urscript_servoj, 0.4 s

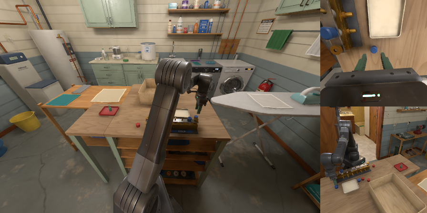R joints 50 42 59 0 79 63, 393 -499 944, 0 1 -100, 92 -40 -1, 42. Torso joints 357. Base. Camera -86 -33 1415, 76 -28 -58, -35 -94 0
servoj([0.8748, 0.7386, 1.0296, 0.0037, 1.3796, 1.1034])
rq_move(158)
set_torso([0.357])
set_base([0.000, 0.000, 0.0000])

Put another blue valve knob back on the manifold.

servoj([0.8740, 0.7666, 1.0715, 0.0030, 1.3045, 1.1038])
